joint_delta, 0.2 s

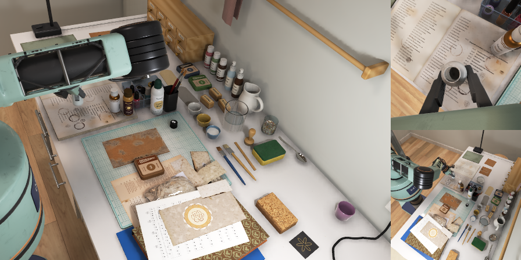R joints 10 81 57 133 -145 60 -80, 377 330 73, 39 37 -84, 69 -72 0, 34. Torso joints 207. Camera 167 -633 883, 43 57 -70, 86 -49 12

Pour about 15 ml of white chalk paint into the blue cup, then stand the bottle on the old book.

R500503496499494500501490 T501
